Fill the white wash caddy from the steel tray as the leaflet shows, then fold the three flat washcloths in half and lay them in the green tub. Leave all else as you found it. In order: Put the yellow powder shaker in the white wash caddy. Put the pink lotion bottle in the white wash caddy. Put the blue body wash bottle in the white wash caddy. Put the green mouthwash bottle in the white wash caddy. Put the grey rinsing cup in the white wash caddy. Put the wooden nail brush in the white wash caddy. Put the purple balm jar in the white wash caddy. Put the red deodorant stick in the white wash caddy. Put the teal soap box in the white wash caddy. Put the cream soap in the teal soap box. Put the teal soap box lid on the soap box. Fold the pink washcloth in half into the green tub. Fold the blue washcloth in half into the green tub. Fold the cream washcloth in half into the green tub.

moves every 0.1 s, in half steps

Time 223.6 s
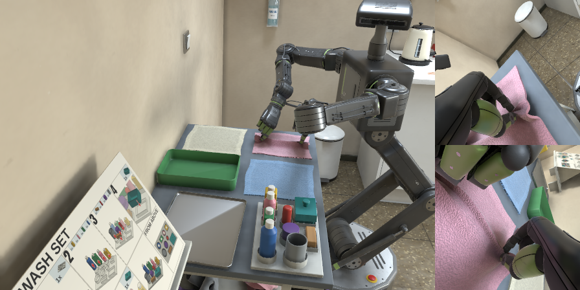C528 R552696636457590508483501402000t516544622i516560624m507545563r490543556l478542551e585630728 L590697628480598503485500401000t514462623i517448625m506455563r490457556l478458551e573627534

R501470499 L501472499t506464482i508536478
R501474499 L501476499t506469483
R501474499 L501476499i507532479
R503480500 L501480499t510473485i506528481
R503486500 L501488499t509483491i503512491
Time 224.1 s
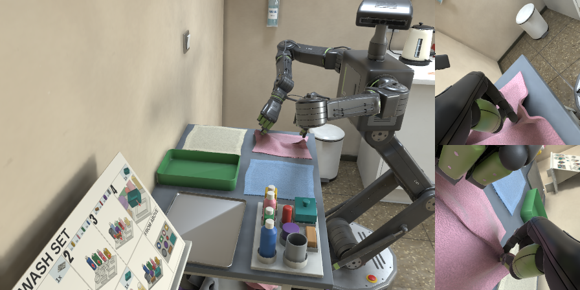C528 R552690636457590508483501402000t516544622i516560624m507545563r490543556l478542551e586626729 L590690628480598503484500401000t510445616i521469615m506455563r490457556l478458551e574622534

R501494499
Li503512491
Lt508489494i503509493m500500499r500499499l500499499
Lt506497499i501503499m500499497r500499498l500499498
Lt501520508i498484509
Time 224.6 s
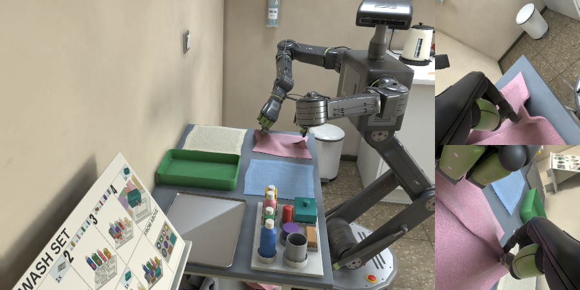C528 R552689636457590508483501402000t516544622i516560624m507545563r490543556l478542551e586626729 L590690628480598503484500401000t510444616i520467618m506454562r490456554l478457550e574622534

Lt503524509i498478510m500502502
Lt500532510i498458511m499504524r500501501l500501500
Lt503544507i502443507m499481554r500501503l500500502
Lt501544501i506446498m500445557r500503508l501502506
Lt504535496m501444536r500502510l501503508
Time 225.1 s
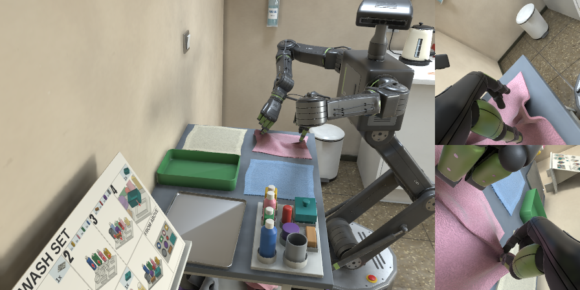C528 R552689636457590508483501402000t516544622i516560624m507545563r490543556l478542551e586626729 L590690628480598503485500401071t511499626i522402627m505423623r490459560l478459553e574622534

Lm501463510r500502507l501502505
Lm501483500r500501504
Lm500490500r500500502l500500502
Lt501496501i500505501m500507500l500500503
L501500499t501488501i500512501m500512500
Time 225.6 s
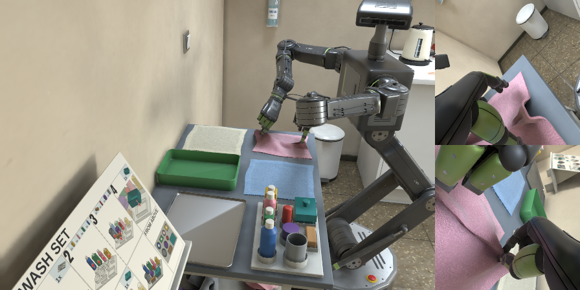C528 R552689636457590508483501402000t516544622i516560624m507545563r490543556l478542551e586626729 L590690628480598503484500401095t515510624i524398626m506401626r490460566l478461559e574622534

L501502499t501484501i500512500
L503506497t500487500i500508499m500512500
L504510498t500489500i500509499m500505500
L504512498t500494500i500505500m500505500
L503512497501502501500t500496500i500506500m500503500
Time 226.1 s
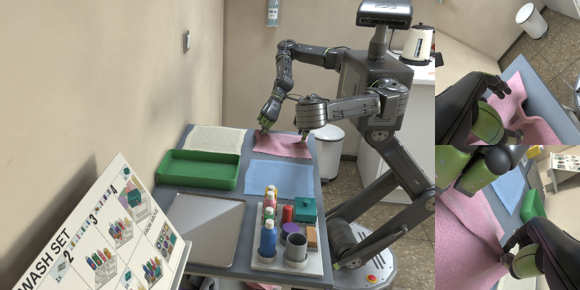C528 R552689636457590508483501402000t516544622i516560624m507545563r490543556l478542551e586626729 L590693628480598503484500401063t515491624i524413625m506414626r490459566l478461560e574624534

L503512497t500496500i500502500
L503512497t500488499i499506500m500506499r500500498l501500498
L504512498t500496500i500503500m500502499r500500499l501500500
L503512500t500503500i500501500m500499500r500500501
L501512499i500498500r500500501
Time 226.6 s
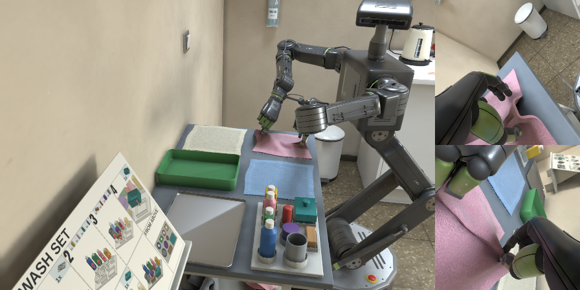C528 R552689636457590508483501402000t516544622i516560624m507545563r490543556l478542551e586626729 L591697628480598504484500401054t515487624i524418625m506417625r490460566l479461559e574628533

L501510499
L501510499i500499500
L503510500
L503508500
L501506499
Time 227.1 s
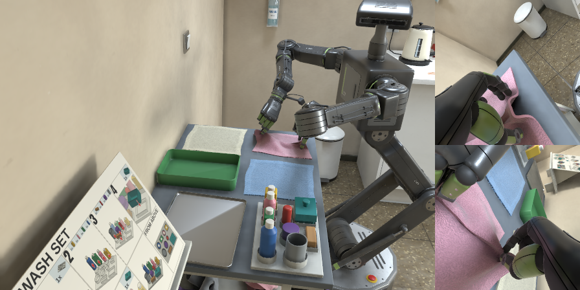C528 R552689636457590508483501402000t516544622i516560624m507545563r490543556l478542551e586626729 L591699628480598504484500401058t515489624i524417625m506416625r490460566l479461560e574630533

hold
hold
hold
Rt503525487i504473487 L497498500t500494500i500505500m500505500
Rt503521490i504477490 L494498500
Rt502518492i503479492 Li500505500m500505500
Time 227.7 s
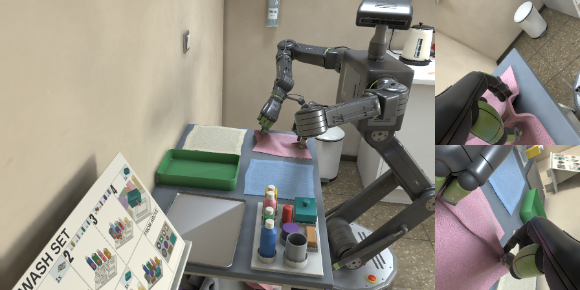C528 R552689636457590508483501402000t515544622i516560624m507545563r490543556l478542551e586626729 L590700628480598504484500401049t515485624i524421625m506420625r490460566l479461560e574630533

Rt503516493i504481493 L500498500t500496500i500505500m500505500
Rt502515494i503482494 Lt500496500i500505500m500505500
Ri500484493 Li500505500m500505500
Rt502514495i501484494 Lt500497500i500505500m500505500
Lt500497500i500505500m500505500
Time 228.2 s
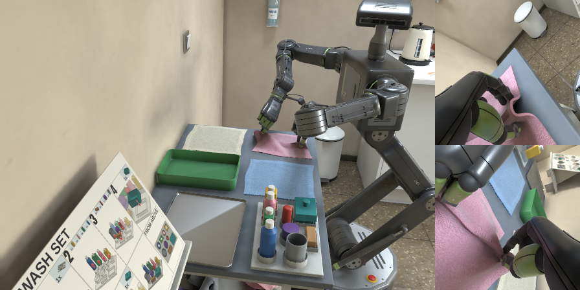C528 R552689636457590508483501402000t514544623i516559625m507545563r490543556l478542551e586626729 L590700628480598504484500401036t515480624i524429625m506428625r490460566l479461560e574630533

Ri503485494 Lt500496500i500505500m500505500
Lt500496500i500505500m500505500
Rt502513495 Lt500496500i500505500m500505500
Ri501485494 Lt500496500i500505500m500505500
Lt500496500i500505500m500505500
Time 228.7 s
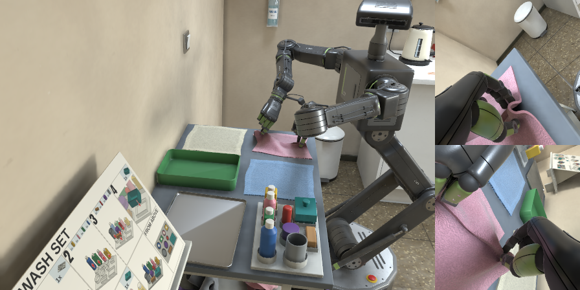C528 R552689636457590508483501402000t514544623i516560625m507545563r490543556l478542551e586626729 L590700628480598504484500401023t516474624i524436625m506436625r490460566l479461560e574630533

Lt499496500i500505500m500505500
Lt499496500i500505500m500505500
Lt500495500i500505500m500505500
Lt500495500i500505500m500505500
Lt500495500i500506500m500506500
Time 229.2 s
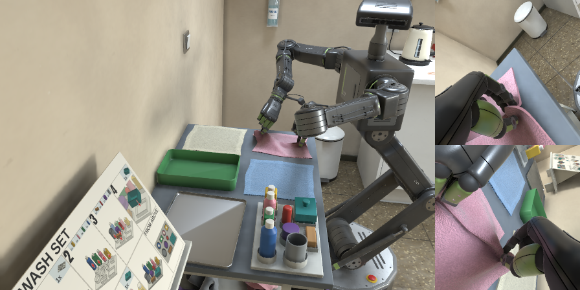C528 R552689636457590508483501402000t514544623i516560625m507545563r490543556l478542551e586626729 L590700628480598504484500401010t515468625i524444626m506444626r490460566l479461560e574630533

Lt500495500i500506500m500506500
Lt500494499i500507499m500506499
Lt500493499i500507498m500507499
Lt500496499m500505499
Lt501489497i498505498m500505497r500500499l500500499
Lt501482495i497508498m499508495r500500497l500500497
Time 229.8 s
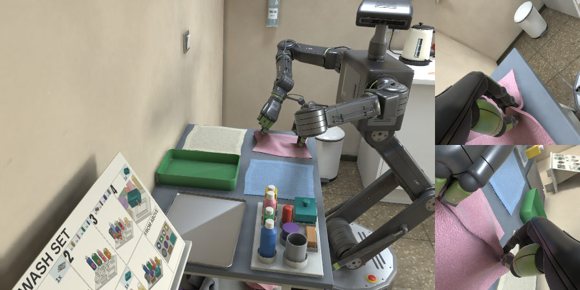C528 R552689636457590508483501402000t514544623i516560625m507545563r490543556l478542551e586626729 L590700628480598504484500401005t515468625i525449626m507448627r490460566l479461559e574630533

Lt502477492i496510496m499510493
Lm499511494r500500497l500500497
Lr500500497
R501496499 L501494499t502479493m498510495l500499498
R501494499 L501488499r500500497l501499498
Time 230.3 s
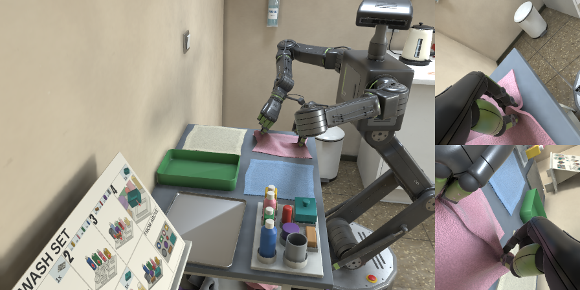C528 R552689636457590509483501402000t514544623i516560625m507545563r490543556l478542551e586625729 L590700628480598504484500401003t515466625i524448626m508448626r491460561l479460555e574630533

R500492497 L503482497l500499498
R501488496 L503478497r500500497l500499498
R500484494 L503472497l500500498
R500482494 L501466496r499499498l500499498
R498476496 L503464497
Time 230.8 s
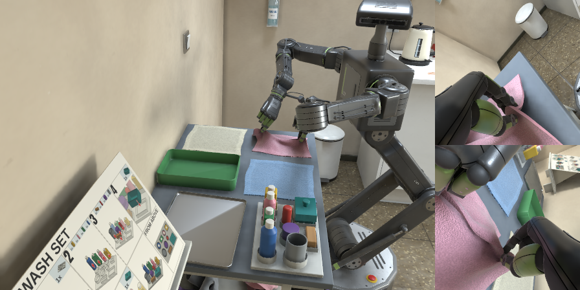C528 R551686636457590509483501402000t514544623i516560625m507545563r490543556l478542551e585624728 L590693628480598504484500401003t515466625i524448626m507448626r490459557l479459552e574625533

R500470497 L501464499
R499464499 L499464499r500499499e501458501
R499462499 L499462499e503458500
R499462499 L501462499r500498499
R499462499 L501464499
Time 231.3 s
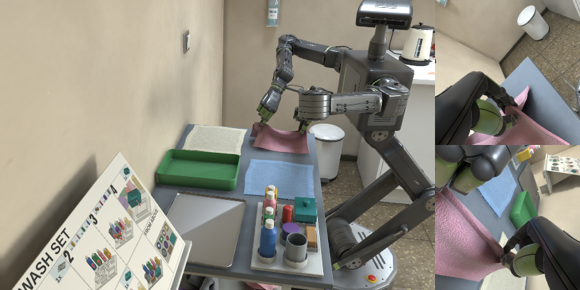C528 R550678636457590509483501402000t514544623i516560625m507545563r490543556l478542551e586618729 L589683628480598504484501401003t515466625i524448626m507448626r490458556l478458551e575615532

R499464499 L499466499
R499464499 L499466499
R499470499 L500470497
R499474499 L501474499
R499480499 L500480500
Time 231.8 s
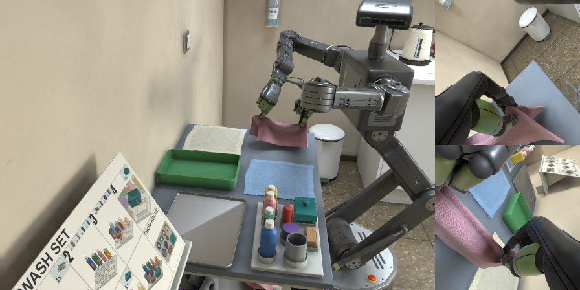C528 R550670636457590509483501402000t514544623i516560625m507545563r490543556l478542551e586614729 L589675627480598504484501401003t515466625i524448626m507448626r490457556l478458551e576608531

R500486500 L500486500
L501492499
R501496499
hold
hold
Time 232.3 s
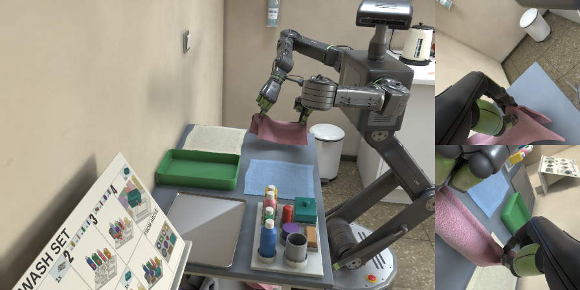C528 R549668636457590509483501402000t514544623i516560625m507545563r490543556l478542551e587613729 L588673628480598504484501401003t515466625i524448626m507448626r490457556l478458551e577607531

hold
hold
hold
hold
hold
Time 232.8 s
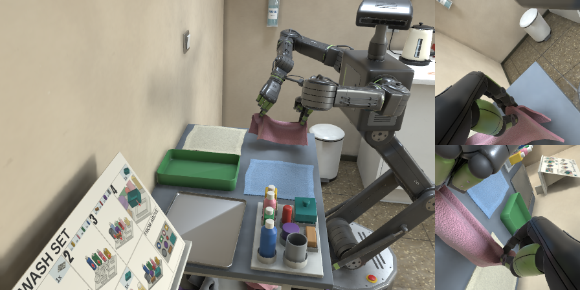C528 R549668636457590509483501402000t514544623i516560625m507545563r490543556l478542551e587613729 L588673628480598504484501401003t515466625i524448626m507448626r490457556l478458551e577607531

hold
hold
hold
hold
hold
